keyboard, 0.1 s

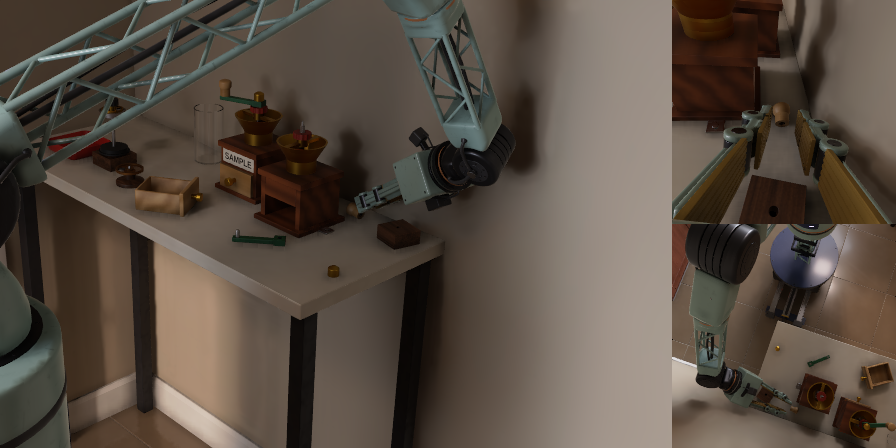R 110 723 1744, -49 56 67, 81 0 59, 32. Camera 778, 2 41 91, 100 -5 0

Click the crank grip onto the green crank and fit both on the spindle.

> a4 f5 w6
